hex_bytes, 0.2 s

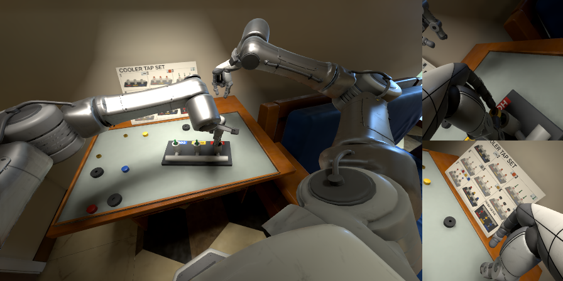R 43 283 577, 0 100 0, -69 0 72, 16, tips 15 28 134, 17 74 136, 7 47 80, -11 43 71. L 30 406 417, 2 100 5, -27 5 -96, 6, tips 17 -33 122, 19 -64 124, 7 -47 74, -11 -45 66. Base. Camera 508, 0 70 71, 100 0 0

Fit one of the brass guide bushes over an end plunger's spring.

800800800800800800D858008008008008008008008008008008008007F8804888800800800F9780281D80A7F97EC804800800800800800800800800800
